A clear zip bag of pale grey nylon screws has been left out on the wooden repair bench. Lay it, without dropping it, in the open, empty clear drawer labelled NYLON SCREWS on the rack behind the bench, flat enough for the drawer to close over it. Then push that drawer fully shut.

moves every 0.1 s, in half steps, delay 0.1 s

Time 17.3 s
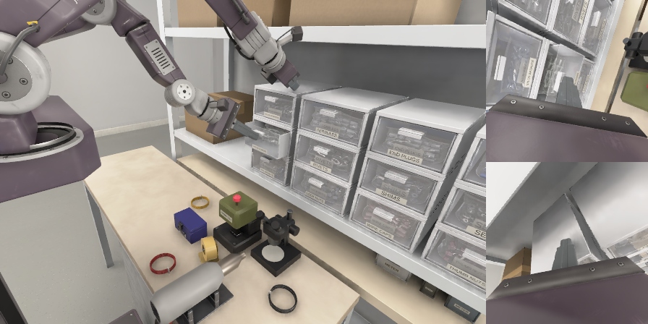C526 R541530451553550568553543427000e460462376 L515569444578554533461582459000e421485420

R500524500 L526500525
L522500521
L518500519
L515500516
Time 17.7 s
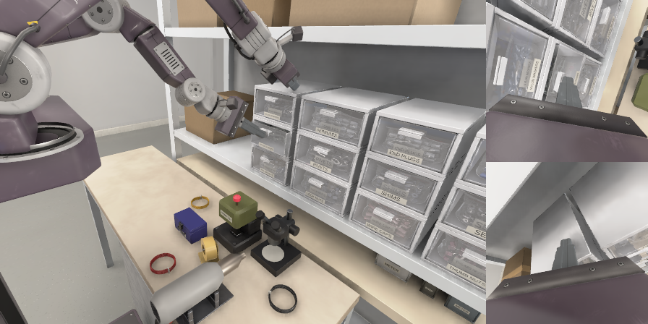C526 R541530451553550568553543427000e460462376 L520569448578553534461582459000e422488422

L514500514
L513500513
L509500511
hold
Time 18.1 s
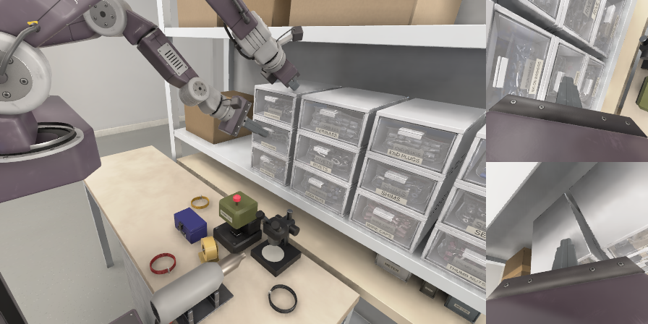C526 R541530451553550568553543427000e460462376 L522569450578553534461583459000e423489423

hold
hold
hold
L508500509
L509500511
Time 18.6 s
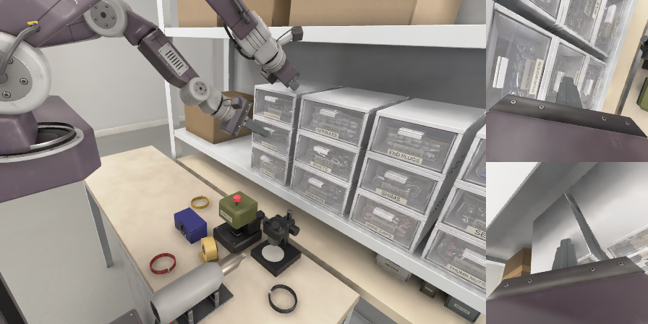C526 R541530451553550568553543427000e460462376 L522569450578553534461583459000e423489423

L509500511
hold
hold
hold
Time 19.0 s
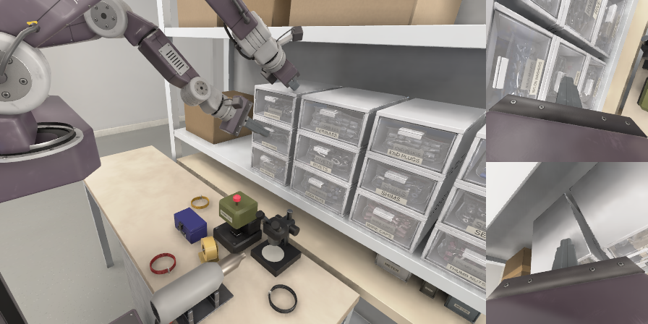C526 R541530451553550568553543427000e460462376 L522569450578553534461582459000e423490424

R499506498 L492500496
R496488495 L474500480499498498540
R484470480 L447500463500500500540
R466456461 L426498450500500500540
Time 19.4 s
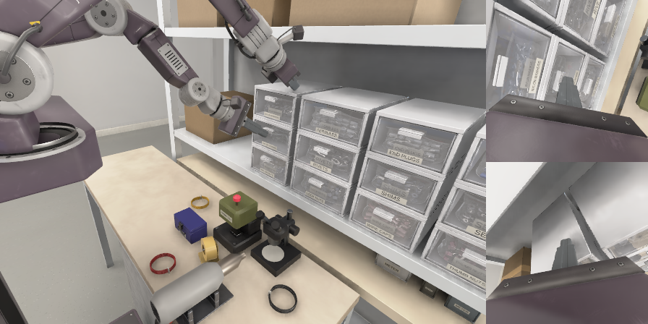C526 R541529451553552567552542426000e458460374 L519569448577553534461582458000e421485421

R444460437 L414496448502500499540
R432474426500500500540 L418496456502500499540
R431486422500500500540 L438498471500500500540
R435492426498500501540 L459500484498498501535
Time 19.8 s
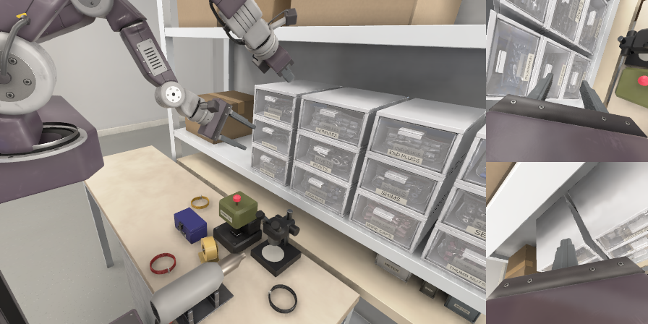C526 R531522438553552567552542426000e448450365 L504568438578552534462583459086e418477416

R444494434498498501540 L481502495
R452496444498498501540 L492502499500500500500
R460496457498500501540
R472496471500500500535
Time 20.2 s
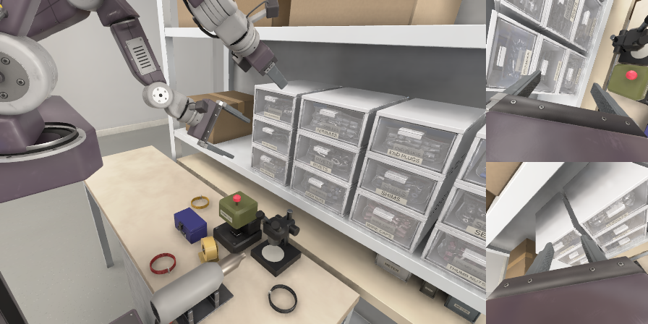C526 R521521424553552567552542426085e439444358 L500569437578553534462583459110e417476415

R481498487
hold
R496498501 L498498501
hold
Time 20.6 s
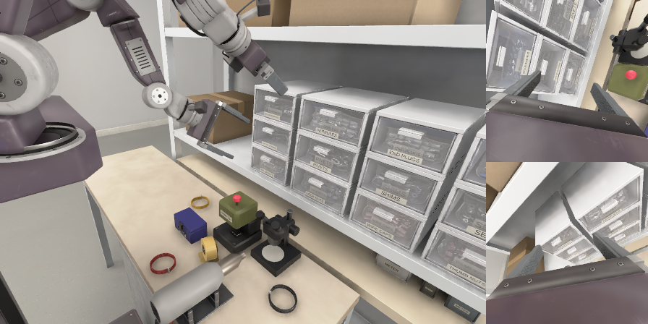C526 R518521422553552567552542426110e438444357 L500569437578553534462583459110e417476415

R497498500
hold
hold
hold
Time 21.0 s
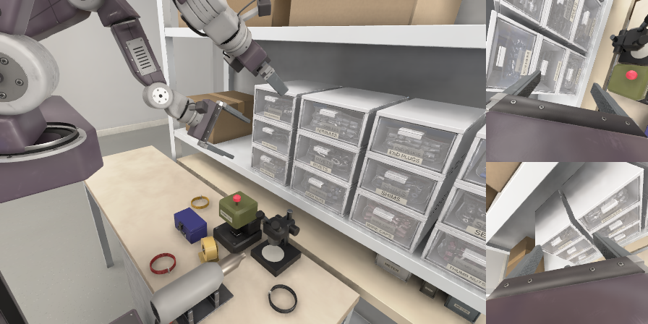C526 R518521422553552567552542426110e438444357 L500569437578553534462583459110e417476415

hold
hold
hold
hold
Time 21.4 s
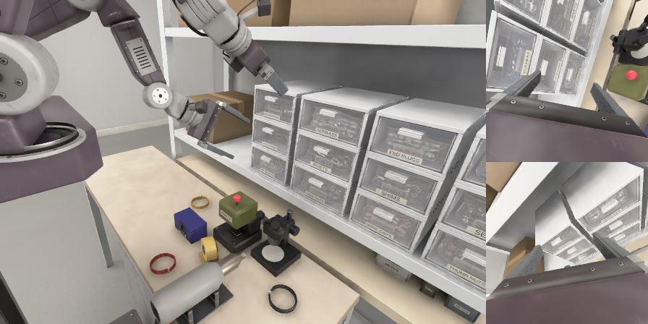C526 R518521422552552567552542426110e438444357 L500569437578553534462583459110e417476415

hold
hold
hold
hold
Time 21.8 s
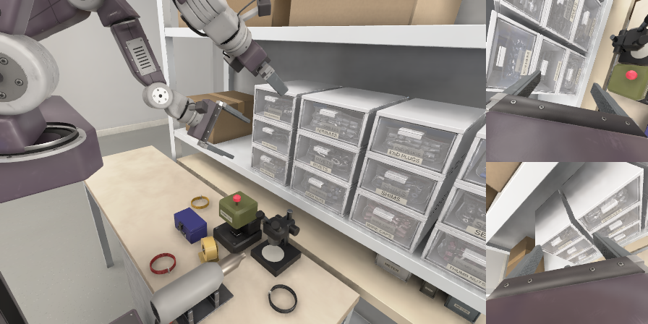C526 R518521422552552567552542426110e438444357 L500569437578553534462583459110e417476415

done
